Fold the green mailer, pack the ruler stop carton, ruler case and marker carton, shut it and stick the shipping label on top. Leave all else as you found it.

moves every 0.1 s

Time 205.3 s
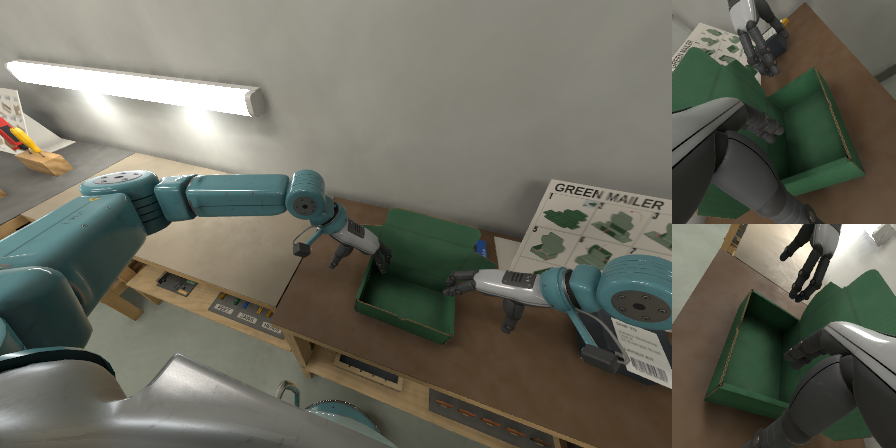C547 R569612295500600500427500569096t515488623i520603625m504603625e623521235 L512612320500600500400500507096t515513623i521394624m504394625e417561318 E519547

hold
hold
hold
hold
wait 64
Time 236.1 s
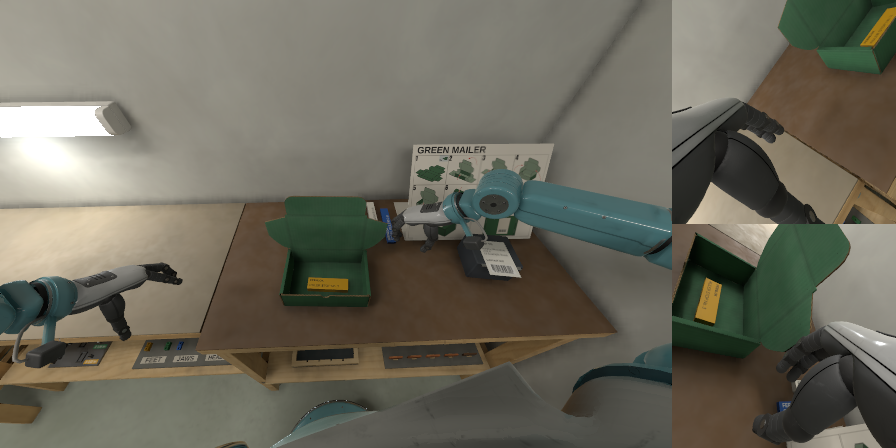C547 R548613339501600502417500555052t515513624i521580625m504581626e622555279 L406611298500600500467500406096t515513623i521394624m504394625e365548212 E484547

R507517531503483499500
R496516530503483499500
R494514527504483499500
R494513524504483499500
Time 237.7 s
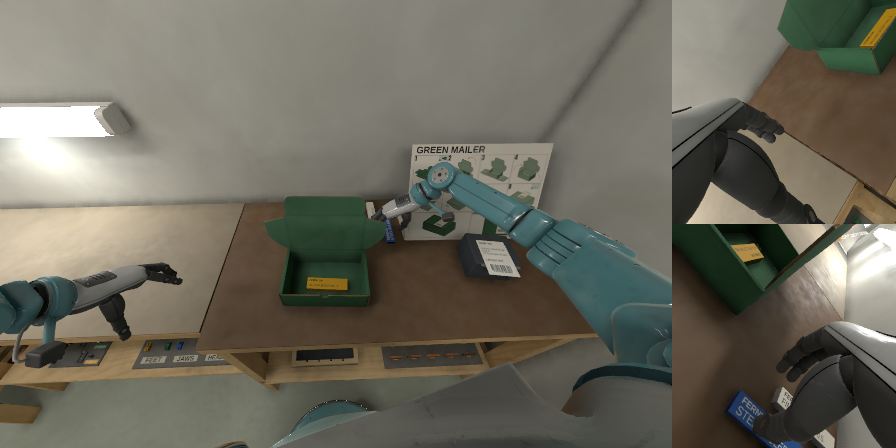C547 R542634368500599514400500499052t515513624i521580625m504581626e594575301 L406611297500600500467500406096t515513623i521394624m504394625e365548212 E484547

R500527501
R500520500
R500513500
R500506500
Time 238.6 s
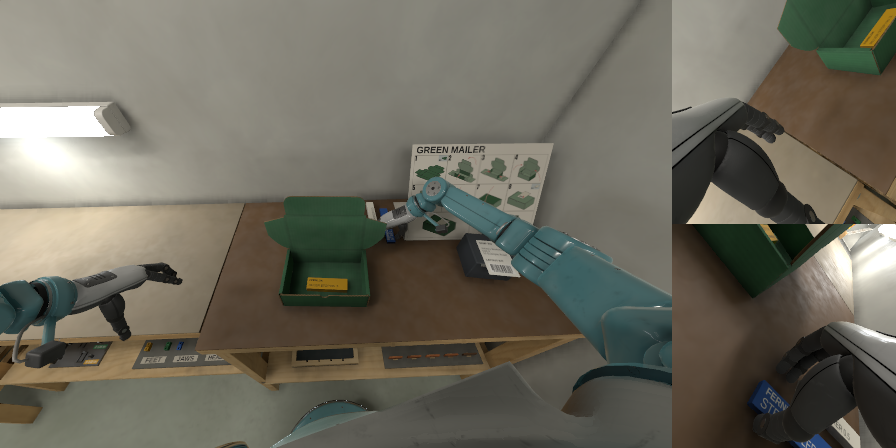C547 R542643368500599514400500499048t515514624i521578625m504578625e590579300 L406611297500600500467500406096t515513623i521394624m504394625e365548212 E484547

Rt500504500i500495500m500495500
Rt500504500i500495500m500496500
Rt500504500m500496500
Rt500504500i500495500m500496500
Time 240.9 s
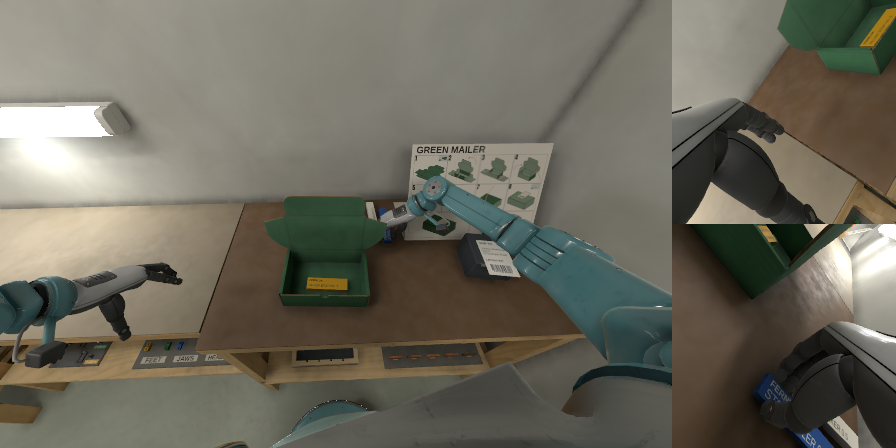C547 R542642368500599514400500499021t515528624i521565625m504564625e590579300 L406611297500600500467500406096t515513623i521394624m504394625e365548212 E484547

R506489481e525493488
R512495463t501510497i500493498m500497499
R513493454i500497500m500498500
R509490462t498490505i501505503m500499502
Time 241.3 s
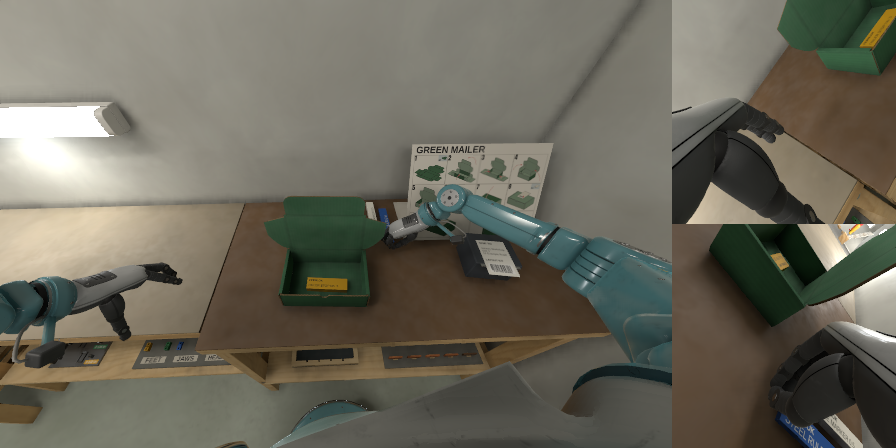C547 R546638353501599515400501499000t517543620i520555623m504559623e604575292 L406610298500600500467500406096t515513623i521394624m504394625e364548212 E484547

R503494480t498492505i501504503
Rt499494504i501502503m500498502
Rt500502501i500498501m500496500
R500500500500500500500t500505500i500495500m500495500
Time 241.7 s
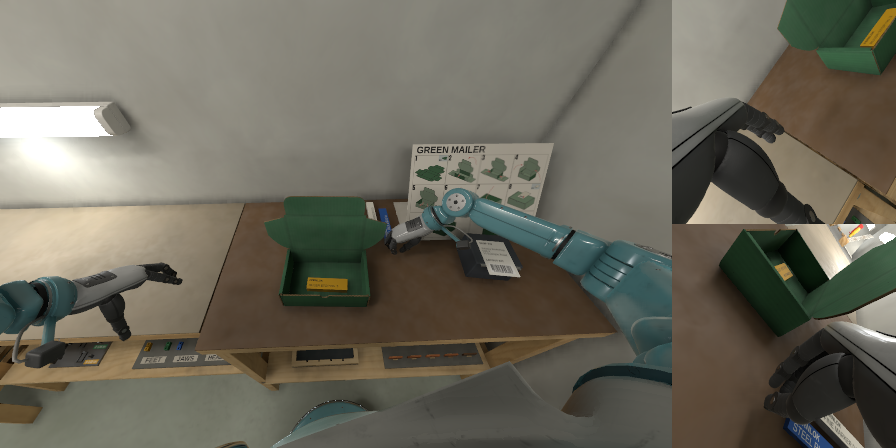C547 R547637350500599514400500499005t515537624i521557626m504556625e608573288 L406611297500600500467500406096t515513623i521394624m504394625e365548212 E484547

Rt500502500i500497500m499500500
R500500504499500500500t500492500i500507500m500508500
R500499511498500500500t500485500i500514500m500512500
R499498516497500500500t500481500i500518500m500517500
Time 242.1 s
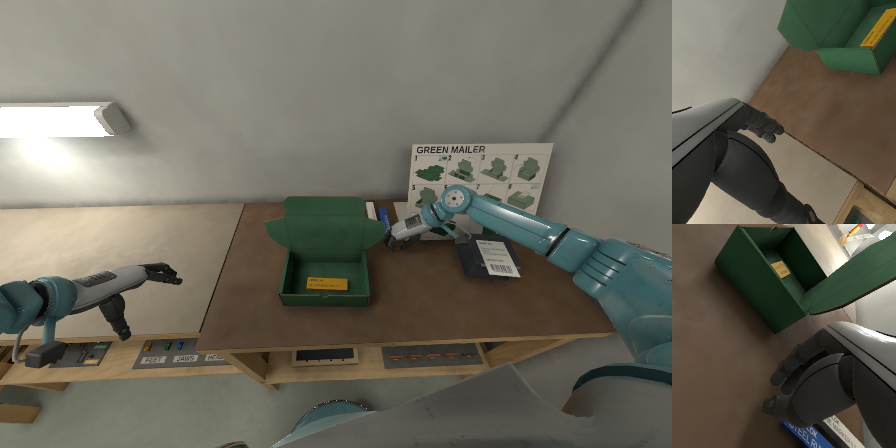C547 R547637353500599513400500499019t515530624i521564626m504564625e607574290 L406611297500600500467500406096t515513623i521394624m504394625e365548212 E484547

R498499516496500500500t500483500i500517500m500514500
R498500516497501500500m500512500
R498500516497501500500
R498500516497500500500
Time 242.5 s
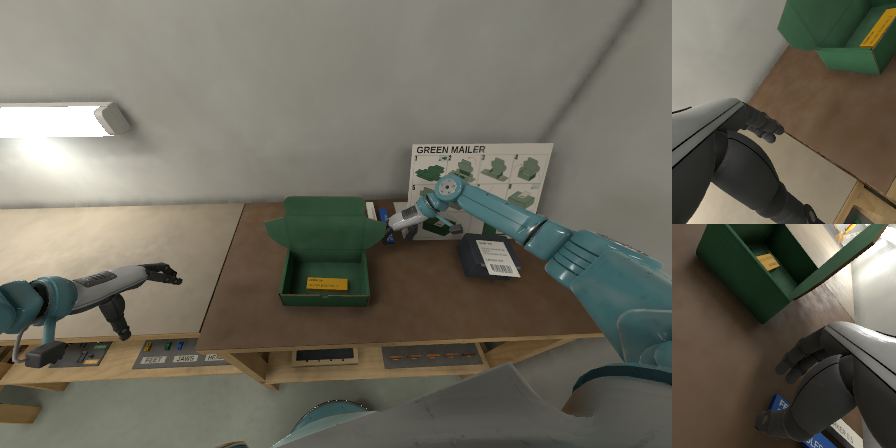C547 R546637360500600507400500500046t515516624i521578626m504577625e600576296 L406611297500600500467500406096t515513623i521394624m504394625e365548212 E484547

R497501515497500500500
R496502515497501500500
R495502515497501499500
R495505514497500499500
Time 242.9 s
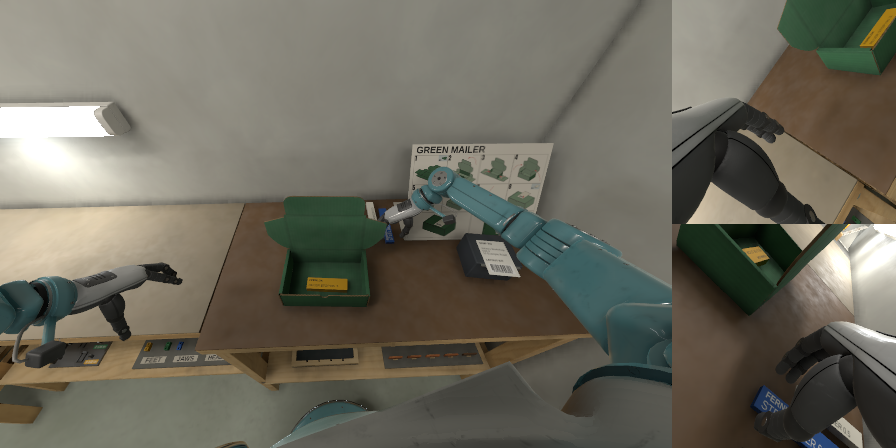C547 R544637366500600502400500500048t515516624i521578626m504578625e591576302 L406611297500600500467500406096t515513623i521394624m504394625e365548212 E484547

R496508511497500500500
R497511506
R499511502
R500510501
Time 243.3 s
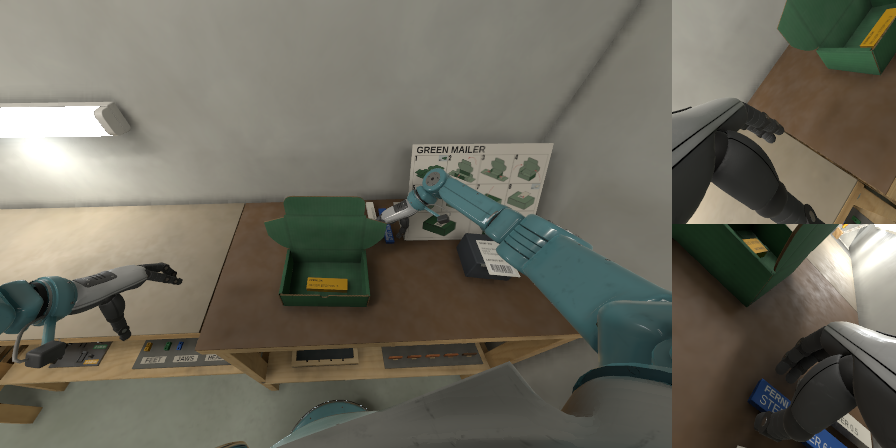C547 R543642368500600500400500500048t515516624i521578626m504578625e584577305 L406611297500600500467500406096t515513623i521394624m504394625e365548212 E484547

R500509500
R500506500
R500503500
hold
Ri500499500
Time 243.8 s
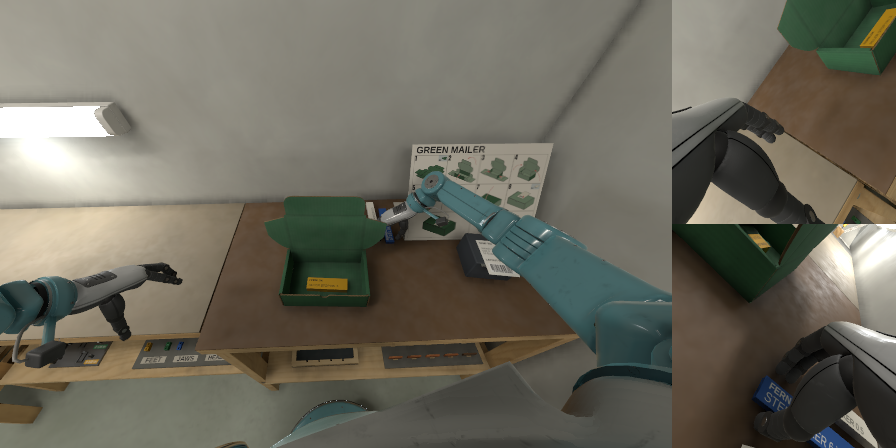C547 R543644368500600500400500500048t515515624i521578626m504578625e583577305 L406611298500600500467500406096t515513623i521394624m504394625e365548212 E484547

Rt500502500i500498500m500499500
Rt500506500i500495500m500495500
hold
Ri500495500m500495500
Rt500505500i500494500m500495500
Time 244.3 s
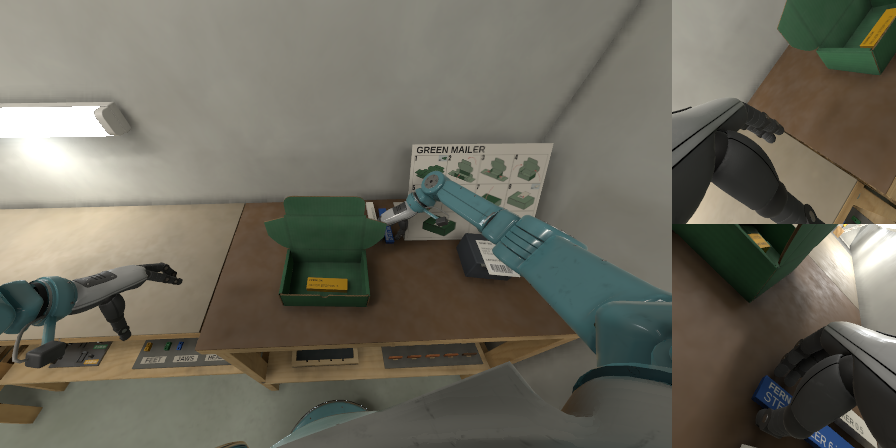C547 R543644368500600500400500500039t515519625i521573626m504573625e583577305 L406611298500600500467500406096t515513623i521394624m504394625e365548212 E484547

Ri500494500m500495500
Rt500505500i500494500m500495500
Rt500505500i500494500m500495500
Rt500506500i500494500m500495500
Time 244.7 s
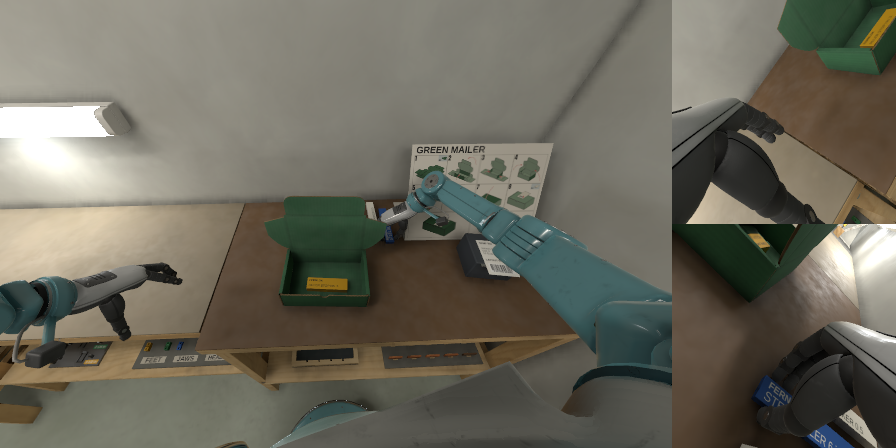C547 R543643368500600500400500500030t515522625i521567626m504567625e583577305 L406611298500600500467500406096t515513623i521394624m504394625e365548212 E484547

Rt500506500i500494500m500495500
Rt500507499i500493499m500495500
Rt500503499i500495499m500499500
Rt500509498m500499499
Rt501517496i499492497m500497498
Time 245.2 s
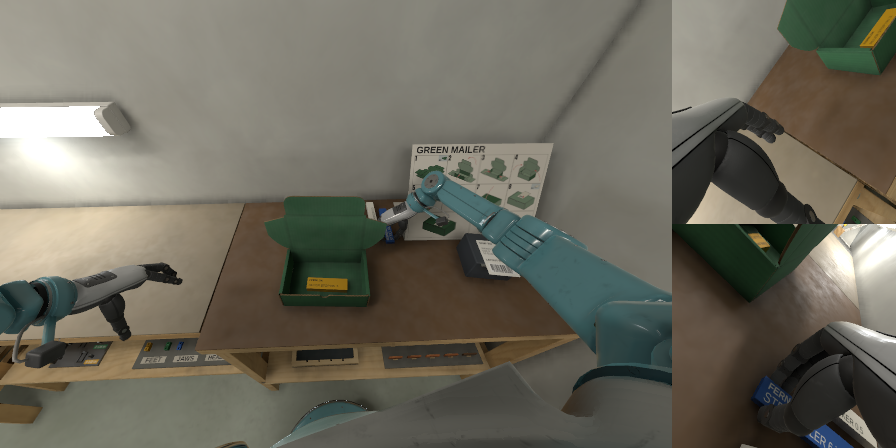C547 R543643368500600500400500500025t515523625i521562626m504564625e583577305 L406611298500600500467500406096t515513623i521394624m504394625e365548212 E484547

Rt502523494i499488496m500495498
Rm500494498
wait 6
R500501496
R501500490
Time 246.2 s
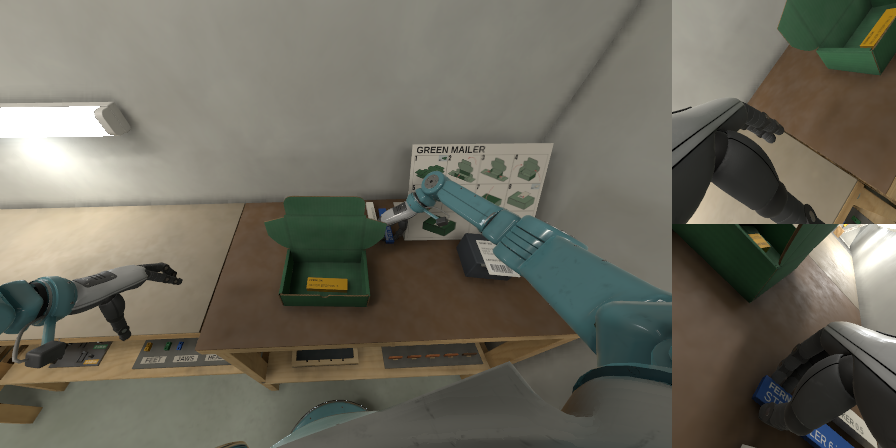C547 R543644368500600500400500500023t515525624i521562626m504563625e584577305 L406611297500600500467500406096t515513623i521394624m504394625e365548212 E484547

R503500480
R504500472
R504500467
R503500465e532496479
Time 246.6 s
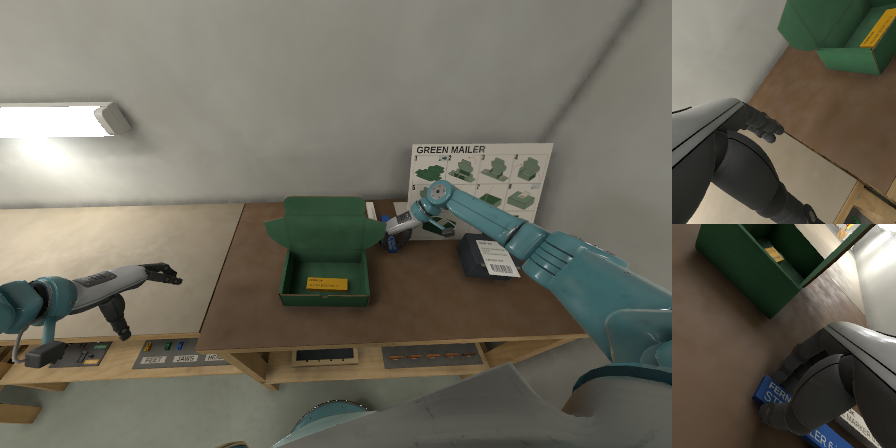C547 R544643357500600501400500500023t515525624i521563626m504564625e595579297 L406611297500600500467500406096t515513623i521394624m504394625e365548212 E484547

R503499469
R503500476
R501500487
hold
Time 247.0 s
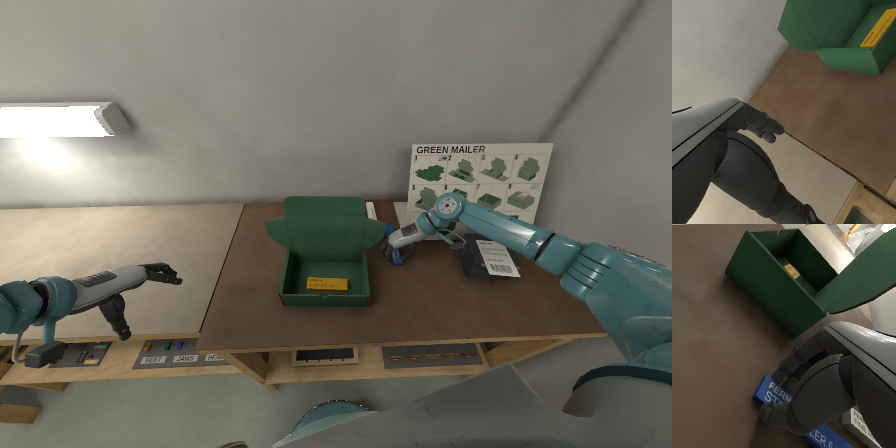C547 R545643347500600501400500500023t515525624i521563626m504564625e604577291 L406610297500600500467500406096t515513623i521394624m504394625e365548212 E484547

R500500500499500500500
hold
R500499500
R501496498
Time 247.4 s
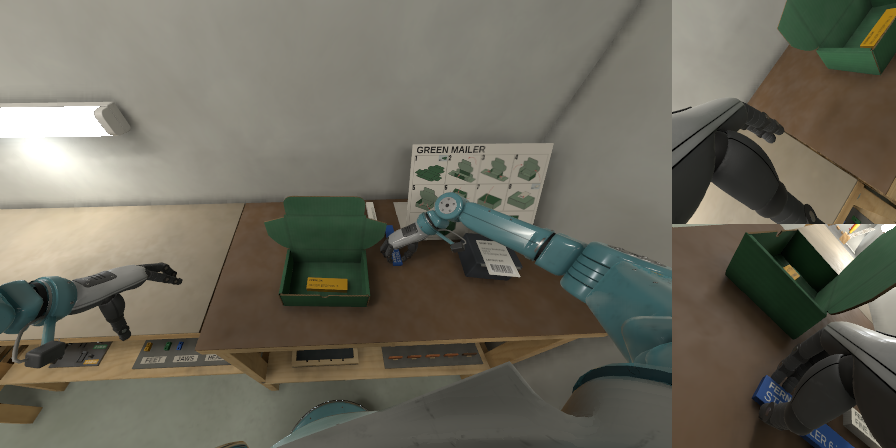C547 R545643346500600500400500501023t515525624i521563626m504564625e604577291 L406610297500600500467500406096t515513623i521394624m504394625e365548212 E484547

R502493494
R501491485500502500500
R499489476500505500500
R494483470500510500500
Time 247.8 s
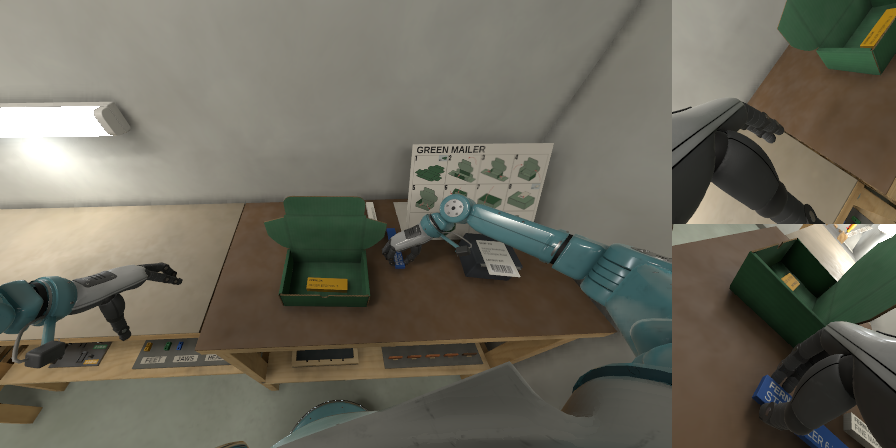C547 R545640340500600500400500504023t515525624i521563626m504564625e609574287 L406611297500600500467500406096t515513623i521394624m504394625e365548212 E484547

R488478467500515500500
R482477471500517500500
R479479476500518501500
R478481482499519501500
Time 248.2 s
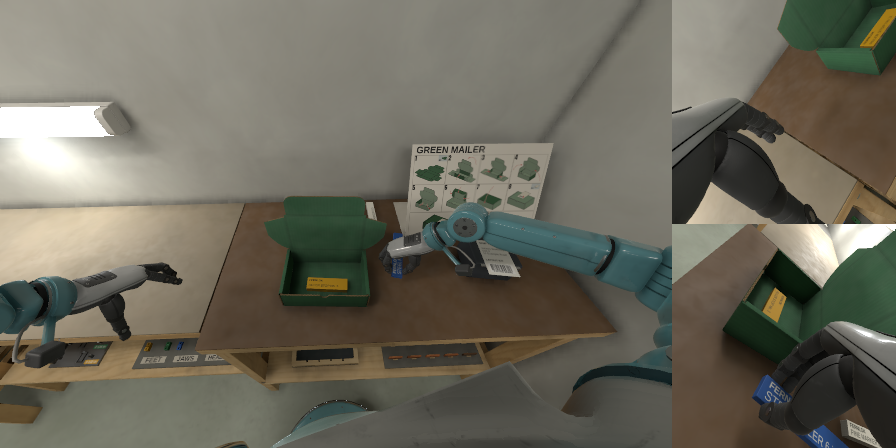C547 R539630328501600501404500528023t515525624i521563626m504564625e617566281 L406611297500600500467500406096t515513623i521394624m504394625e365548212 E484547

R479483486499517501500
R486489493500511501500
hold
R499500500
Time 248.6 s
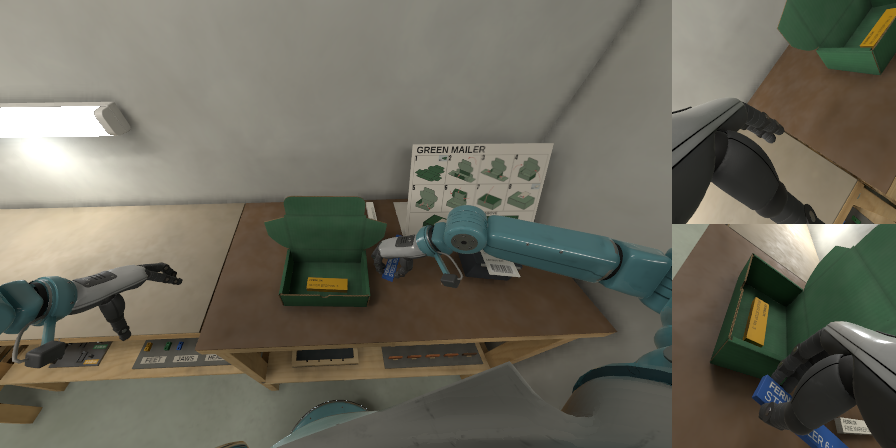C547 R533626325500600501410500543023t515525624i521563626m504564625e617567281 L406611297500600500467500406096t515513623i521394624m504394625e365548212 E484547

hold
R498498498500501500500
R487487491500506499500
R474476484500512499500
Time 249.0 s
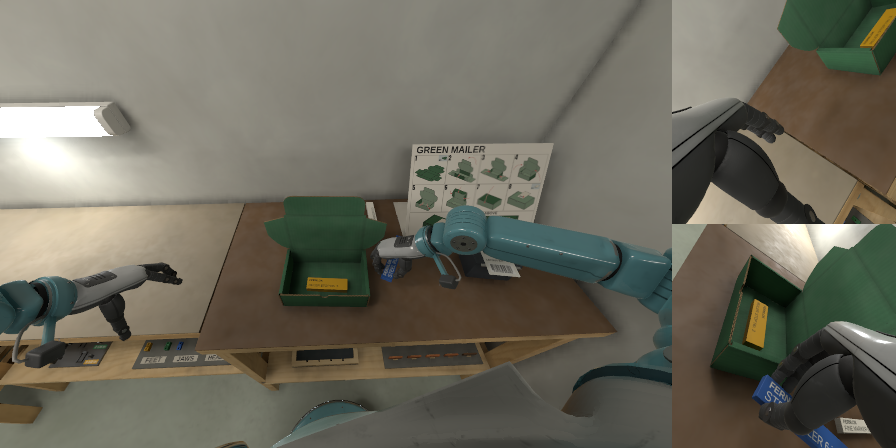C547 R530624323500600500411500546023t515525624i521563626m504564625e616568281 L406610297500600500467500406096t515513623i521394624m504394625e365548212 E484547

R468474483500516499500
R467478485501518499500
R467483488501518499500t501519495m500493497
R467487491501518499500
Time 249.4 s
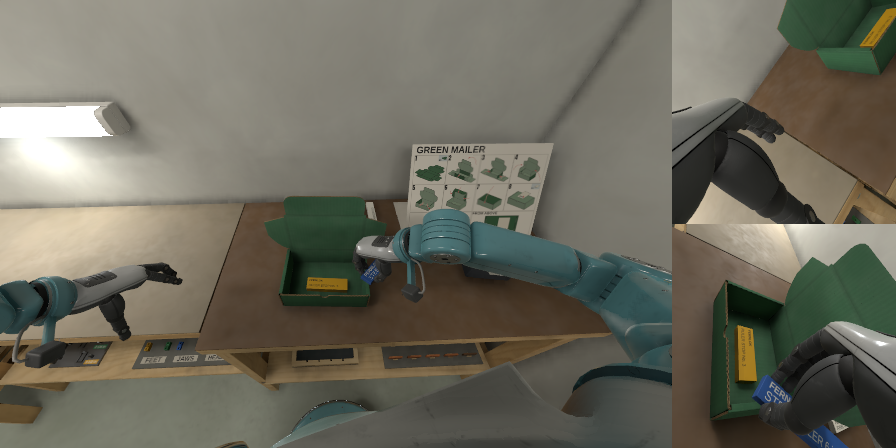C547 R516614317502600501426501567023t515525624i521563626m504564625e605580287 L406611297500600500467500406096t515513623i521394624m504394625e365548212 E484547

R467491494500518499500
R468494496500518499500
R468497497501518498500
R468499499501518498500
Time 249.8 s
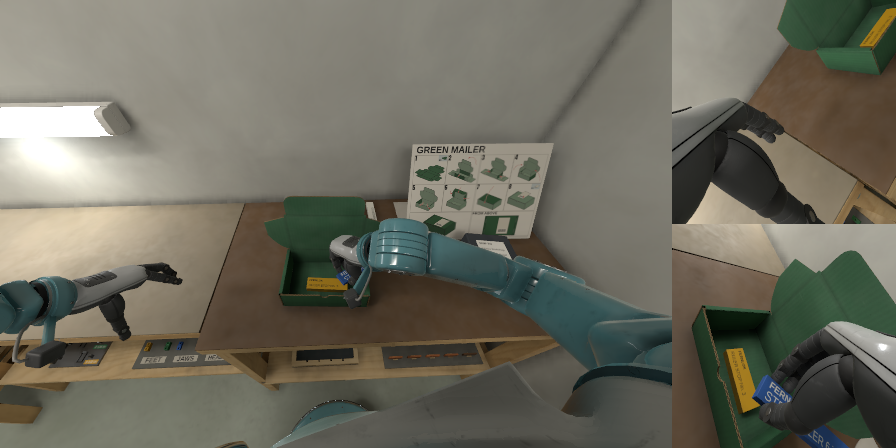C547 R503611315503600501447501584023t515525625i521563626m504563625e582591294 L406610297500600500467500406096t515513623i521394624m504394625e365548212 E484547

R467501501501518499500
R468504504501518499500
R468508506501518498500
R469511510501517498500e456501501
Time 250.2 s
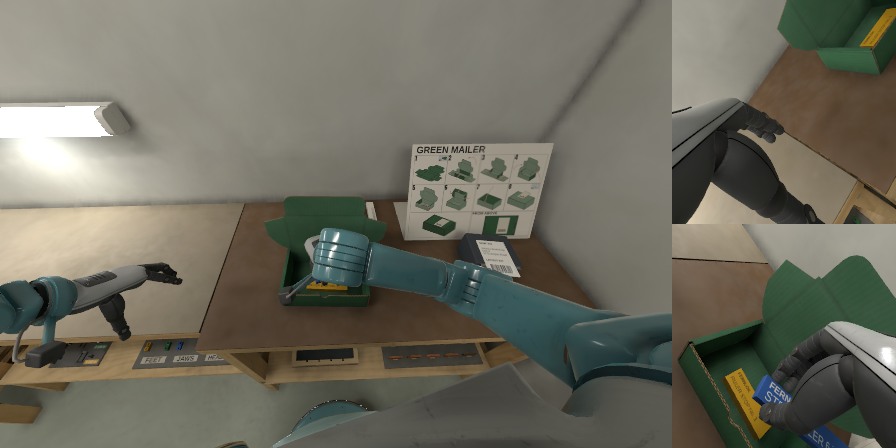C547 R489613317505600500471501596023t515525625i521563626m504564625e559596296 L406610297500600500467500406096t515513623i521394624m504394625e365548212 E484547

R470516514501517499500e462500499
R473521518501518500500e466500496
R478529521501517500500
R485535521501514499500
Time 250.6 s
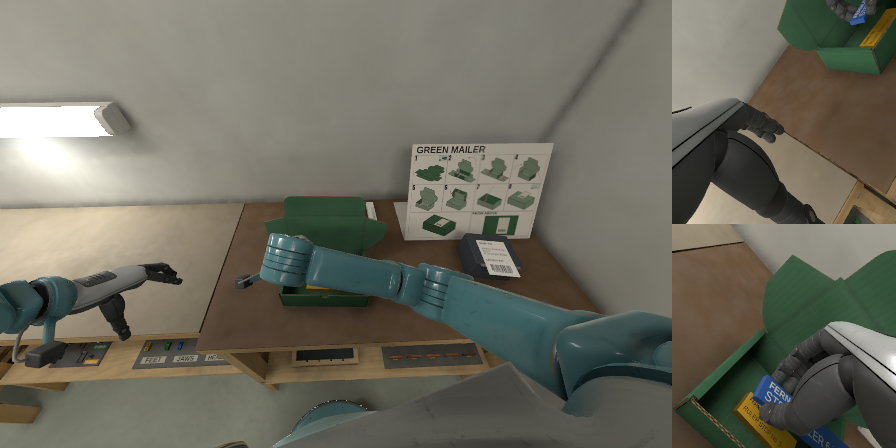C547 R477622324507600500497501600023t515525625i521563626m504563625e545596295 L406610297500600500467500406096t515513623i521394624m504394625e365548212 E484547

R493535513501508500500
R498530505
R501523501
R501517500500500500500
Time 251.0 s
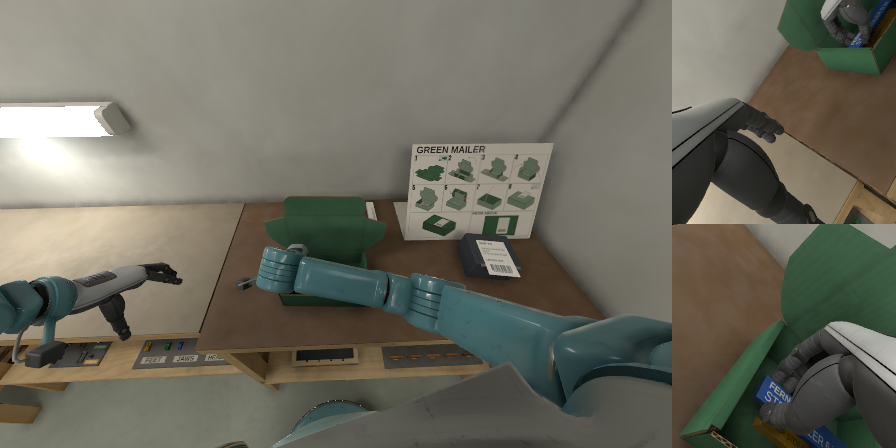C547 R475635328507600500505500600023t515525625i521563626m504563625e543598291 L406610297500600500467500406096t515513623i521394624m504394625e365548212 E484547

R501512500
R500508499
hold
R500501500
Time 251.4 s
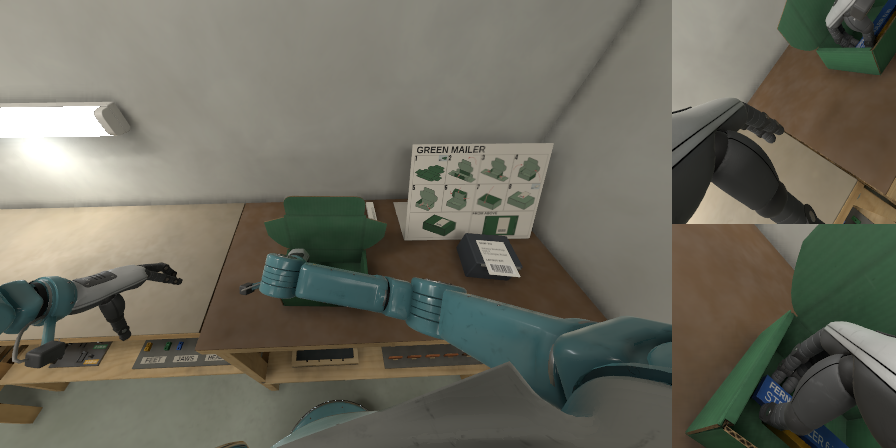C547 R476638327507600500505500600023t515525625i521563626m504563625e543599290 L406611297500600500467500406096t515513623i521394624m504394625e365548212 E484547

hold
hold
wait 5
Rt501510498i500493498m501496499
R500500501t499500500i500499500m500499500
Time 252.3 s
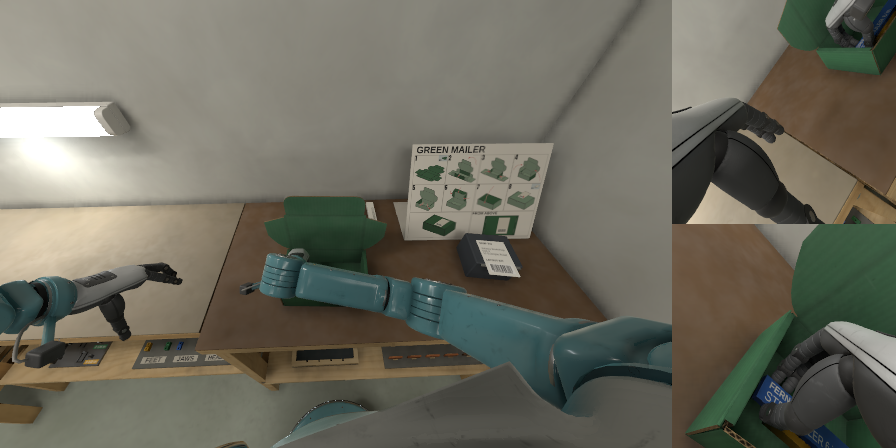C547 R476638327507600500505500600023t515525625i521563626m504564625e543599290 L406611297500600500467500406096t515513623i521394624m504394625e365548212 E484547

Rt500499500i500501500m500501500
R500498501t500499500i500502500m499502500
R500492501t500499500i500503500m500503500
R501484501t500498500i500503500m500503500
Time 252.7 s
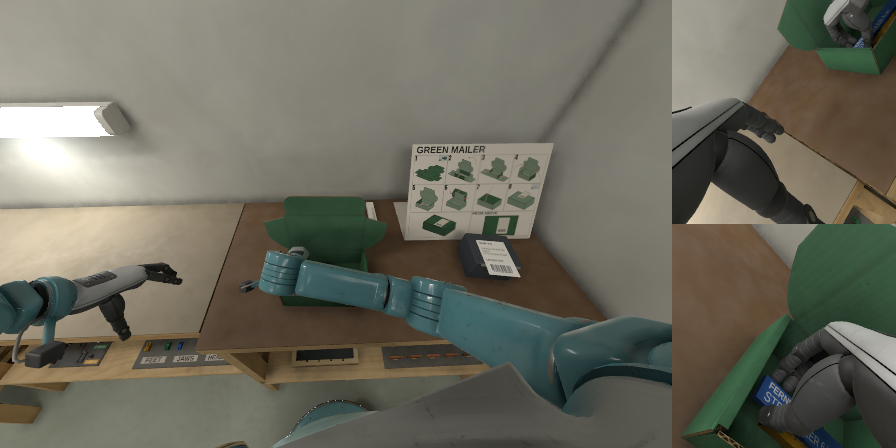C547 R476636328507600500505500600028t515523625i521565626m503566626e543599291 L406611297500600500467500406096t515513623i521394624m504394625e365548212 E484547

R504474501t500493500i500510500m500509500e502493510
R510467500500499500500t500491500i500513500m500512500e506492512
R521467496500495499500t500494500e519494510
R533472492501491499500e533497508
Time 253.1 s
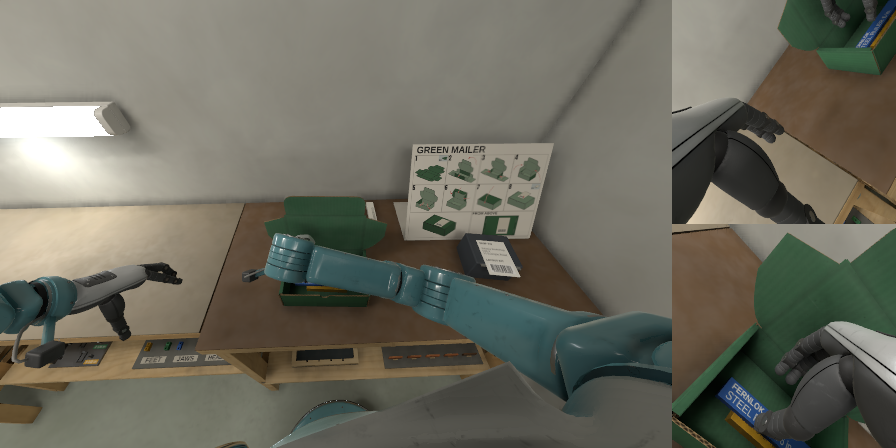C547 R482623327508600501500499600048t515515625i521578626m504578626e547597295 L406611298500600500467500406096t515513623i521394624m504394625e365548212 E484547

R543481490501488499500e547499505
R549490489500486498500
R550496490500484498500
R549499492501483498500
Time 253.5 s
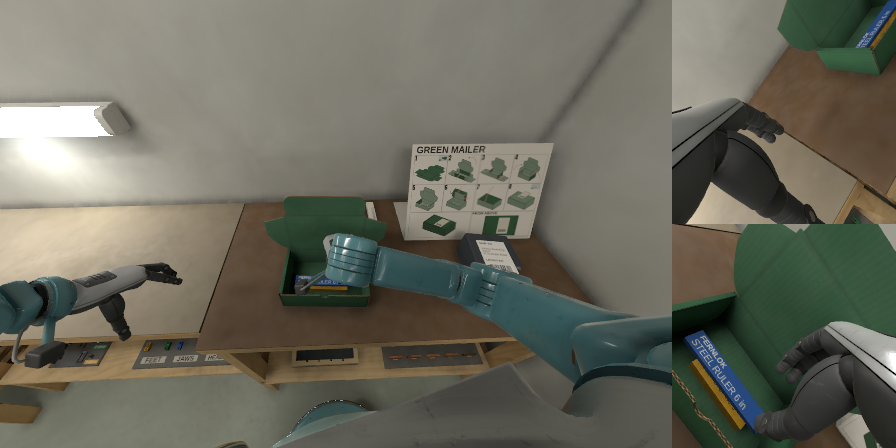C547 R503619323509600504478498598049t515515625i521579626m504579626e570595295 L406611297500600500467500406096t515513623i521394624m504394625e365548212 E484547

R547501495501483499500
R545502498501482499500e566474487
R543502501501482498500e564466486
R541501504501482498500
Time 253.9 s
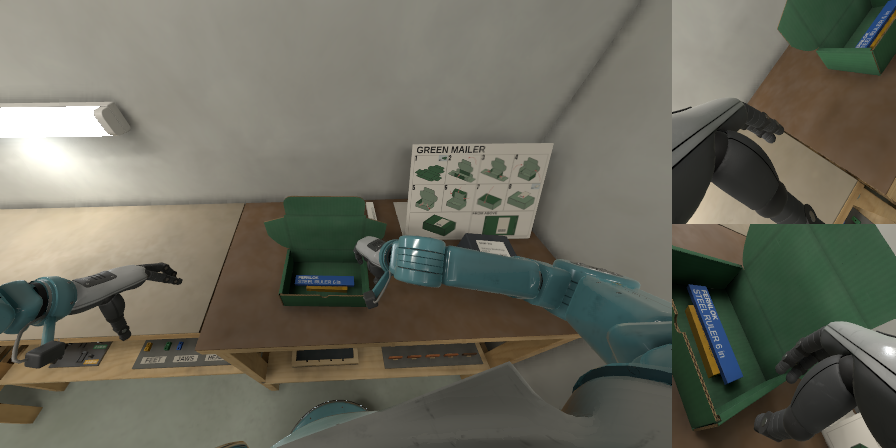C547 R522619322509599509453497588049t515515625i521579626m504579626e598585289 L406610297500600500467500406096t515513623i521394624m504394625e365548212 E484547

R540501507500483499500
R539501509501483499500
R537503513501482499500
R535505516501482499500
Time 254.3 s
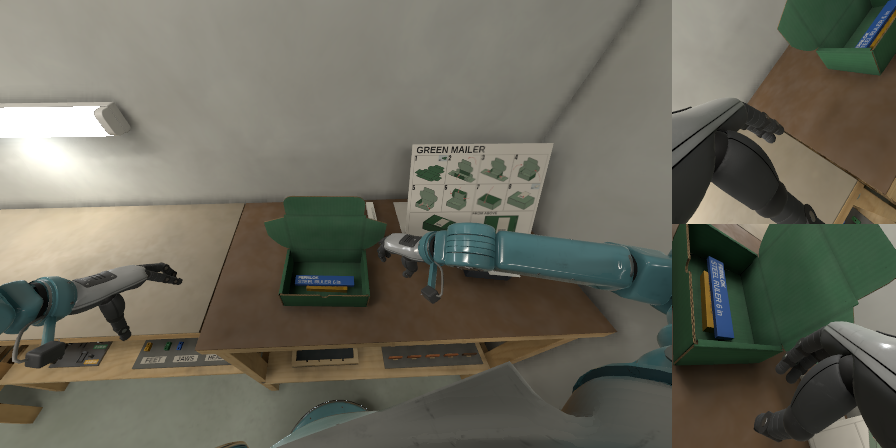C547 R538620327509599513431497573049t515515625i521579626m504579626e618566281 L406611297500600500467500406096t515513623i521394624m504394625e365548212 E484547

R532506521501482499500
R528507525501482499500
R523508531501483499500
R517509536502483499500
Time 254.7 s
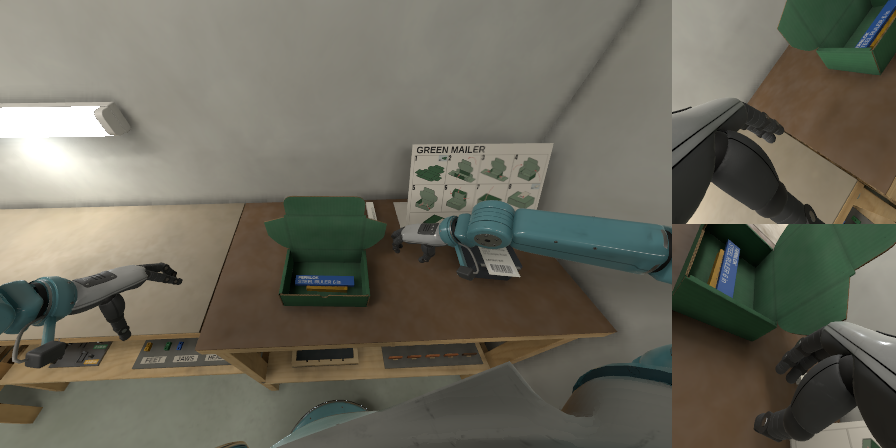C547 R549623338507598516415497553049t515515625i521579626m504579626e623555278 L406611297500600500467500406096t515513623i521394624m504394625e365548212 E484547

R508509539502482499500
R501508541502482499500
R493507542501482498500
R486507543501482498500
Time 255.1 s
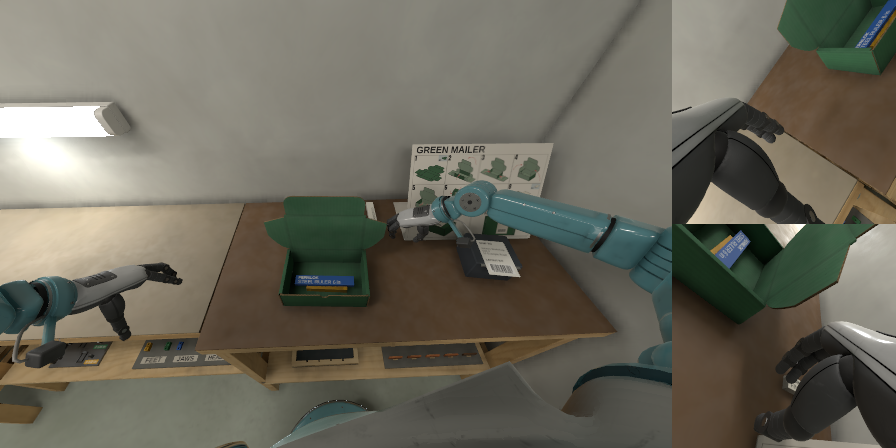C547 R549627356504598519404498529049t515515625i521579626m504579626e615563286 L406610297500600500467500406096t515513623i521394624m504394625e365548212 E484547

R480506543502482499500
R477505542502483499500
R474504541502485498500
R473504539502487498500
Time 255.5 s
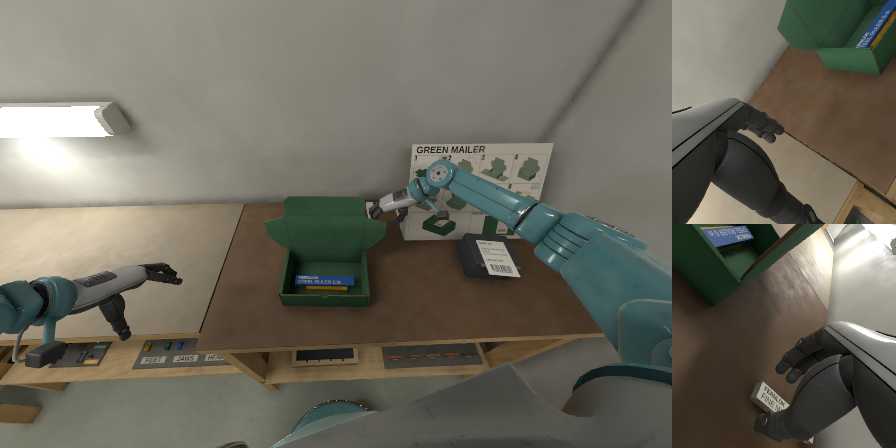C547 R538629374500598521400499505049t515515625i521579626m504579626e596571301 L406610297500600500467500406096t515513623i521394624m504394625e365548212 E484547

R478504531502490499500
R484503522501494499500
R492502512
hold
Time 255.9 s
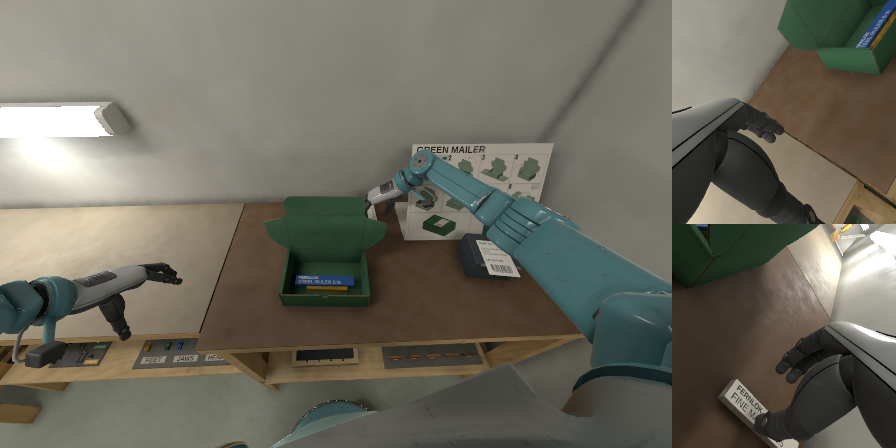C547 R532630382499598522400500497049t515515625i521579626m504579626e580571310 L406611297500600500467500406096t515513623i521394624m504394625e365548212 E484547

R501501501501500499500
hold
hold
R500514500500501500500
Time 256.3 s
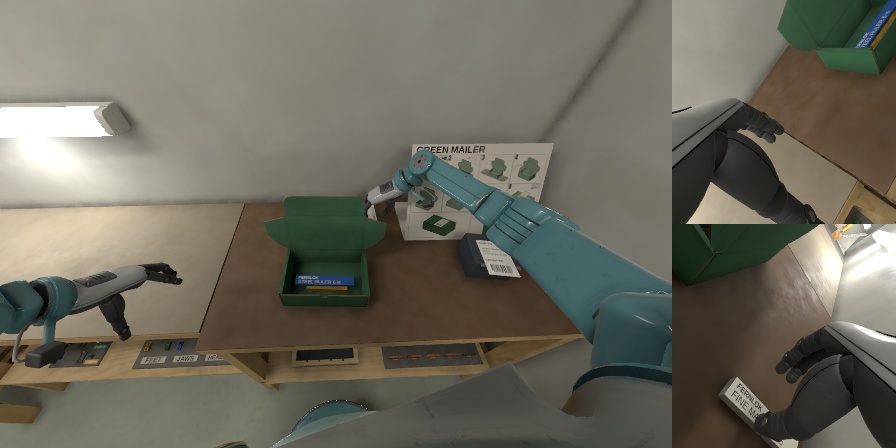C547 R533630383499597523400500497049t515515625i521579626m504579626e580571310 L406611297500600500467500406096t515513623i521394624m504394625e365548212 E484547

R501527500500502500500
R501528500
R501521500
R500515500
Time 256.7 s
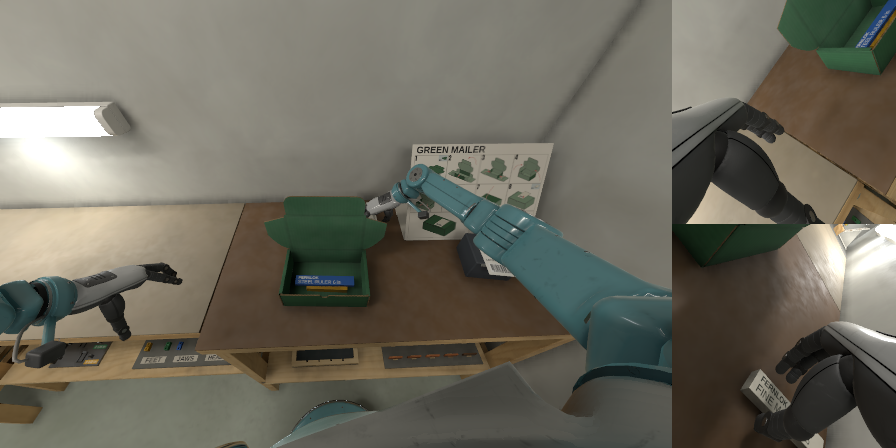C547 R533641382500597522400500498049t515515625i521579626m504579626e575575310 L406611297500600500467500406096t515513623i521394624m504394625e365548212 E484547

R500510500
R500505500
hold
hold
Rt501505500i500496500m501496500
